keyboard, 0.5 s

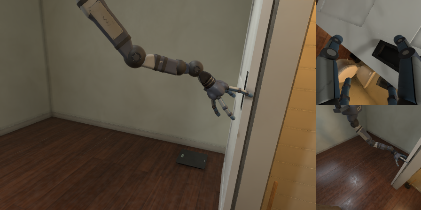R 363 258 894, 77 63 1, 57 -69 -45, 150, tips 0 -86 147, 86 0 147, 0 91 144, -86 0 147. Base. Camera 1188, 2 29 96, 100 -6 0

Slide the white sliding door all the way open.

> d8 r1 w23 i2 x3 middle 1 -5 1
